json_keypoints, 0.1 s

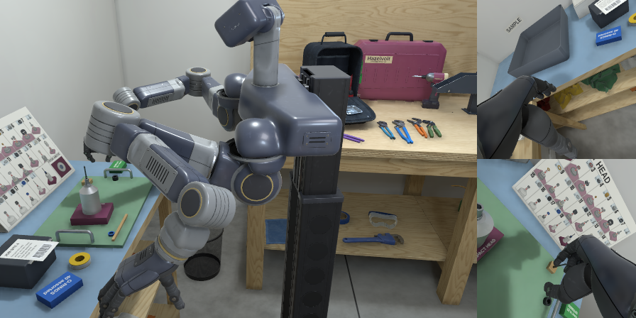R 542 -303 147, 1 -18 -98, 100 1 1, 19, tips 15 23 125, 16 71 125, 6 43 74, -10 40 66, -22 39 59. L 296 406 183, 0 0 -100, -100 0 0, 96, tips 15 12 123, 21 -106 124, 4 -106 125, -13 -107 122, -28 -104 102. Base. Camera 180 924 699, -8 -90 -42, -100 9 1
{"right": {"points": [541.3, -282.0, 265.5, 522.6, -303.2, 147.2, 562.0, -302.7, 147.5], "thumb": [15.3, 22.7, 124.6], "index": [15.5, 71.1, 125.3], "middle": [6.4, 43.3, 74.2], "ring": [-10.1, 40.0, 65.9], "little": [-21.7, 39.1, 59.3]}, "left": {"points": [296.0, 406.2, 303.1, 237.8, 406.4, 183.2, 353.8, 406.3, 183.0], "thumb": [15.1, 12.0, 123.1], "index": [21.1, -105.7, 124.2], "middle": [4.0, -106.2, 125.3], "ring": [-12.5, -106.9, 121.5], "little": [-28.1, -104.4, 102.2]}, "base": [0.0, 0.0, 0.000]}

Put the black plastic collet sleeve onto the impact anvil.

{"right": {"points": [540.7, -318.1, 241.9, 522.2, -344.5, 124.9, 557.6, -345.7, 125.0], "thumb": [15.2, 27.3, 123.1], "index": [15.5, 65.1, 124.3], "middle": [6.4, 43.3, 73.3], "ring": [-10.2, 40.7, 65.1], "little": [-21.1, 39.1, 58.6]}, "left": {"points": [295.9, 406.4, 302.7, 237.7, 406.6, 182.8, 353.7, 406.5, 182.7]}, "base": [-0.1, 0.0, 0.000]}
